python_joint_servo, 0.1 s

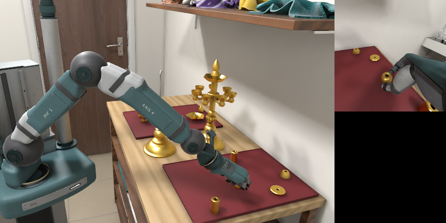R joints -44 35 96 2 43, 527 496 55, -8 50 -86, 98 18 1, 16, tips 15 25 124, 15 67 125, 7 44 65. Torso joints 472. Base. Camera 901 -187 619, -67 63 -39, 68 73 3
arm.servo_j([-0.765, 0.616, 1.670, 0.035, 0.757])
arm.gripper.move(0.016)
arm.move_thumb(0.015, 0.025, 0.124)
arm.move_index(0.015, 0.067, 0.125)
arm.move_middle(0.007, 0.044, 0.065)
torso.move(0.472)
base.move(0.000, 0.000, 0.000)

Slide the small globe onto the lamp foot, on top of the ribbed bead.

arm.servo_j([-0.801, 0.505, 1.738, 0.080, 0.758])
arm.gripper.move(0.000)
arm.move_thumb(0.017, 0.037, 0.121)
arm.move_index(0.017, 0.055, 0.122)
arm.move_middle(0.007, 0.045, 0.063)
